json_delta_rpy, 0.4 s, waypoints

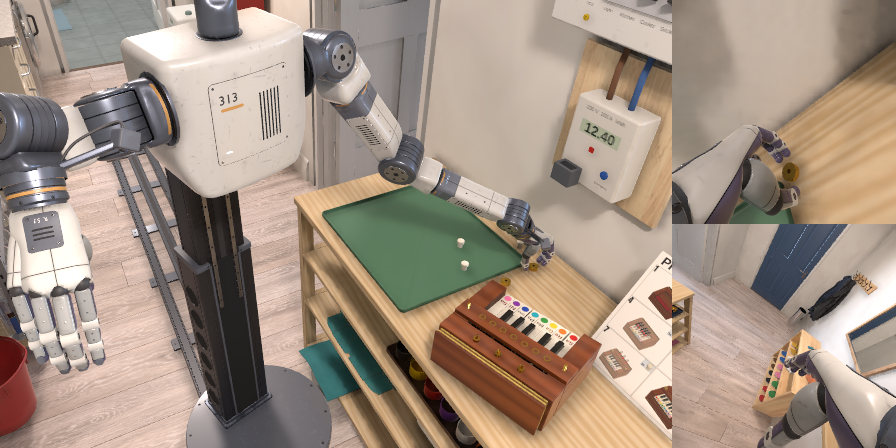R 390 -410 577, 0 0 -100, 94 -34 0, 96, tips 15 -12 123, 21 106 124, 4 106 125, -13 107 122, -28 104 102. L 411 688 23, 1 3 -100, -26 -97 -3, 42, tips 15 -18 124, 24 -75 125, 6 -75 125, -10 -41 66, -22 -39 59. Base. Camera 905 -492 1056, -59 53 -61, 66 75 0

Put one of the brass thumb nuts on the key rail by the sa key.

{"right": {"position": {"x": -0.1, "y": 0.0, "z": 0.1}, "thumb": {"thumb_x": 0.0, "thumb_y": 0.1, "thumb_z": 0.0}}, "left": {"position": {"x": 0.1, "y": 0.1, "z": -6.6}, "rotation": {"roll": 0.1, "pitch": 0.0, "yaw": 0.0}, "grip": 0.44, "thumb": {"thumb_x": 0.0, "thumb_y": 0.2, "thumb_z": 0.4}, "index": {"index_x": 0.0, "index_y": 0.3, "index_z": 0.0}, "middle": {"middle_x": 0.0, "middle_y": 0.0, "middle_z": -0.1}, "ring": {"ring_x": 0.0, "ring_y": -0.1, "ring_z": -0.4}, "little": {"little_x": 0.2, "little_y": -0.1, "little_z": -0.3}}}
